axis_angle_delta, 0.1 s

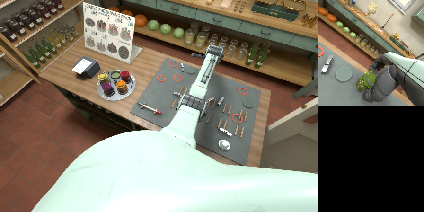R 680 -512 68, 0 0 -100, 73 -68 0, 66, tips 19 14 149, 31 99 150, 8 99 150, -13 48 80. Head -17 60. Camera 94 -19 796, 48 -14 -87, -29 -96 0

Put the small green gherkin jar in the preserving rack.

position: 0.0 0.0 0.0; rotation: -0.43 -0.26 -0.87 0.2; gripper: 5.9; thumb: 0.0 0.4 0.0; index: 0.0 -0.4 0.0; middle: 0.0 -0.5 0.0; ring: 0.0 -0.1 -0.1
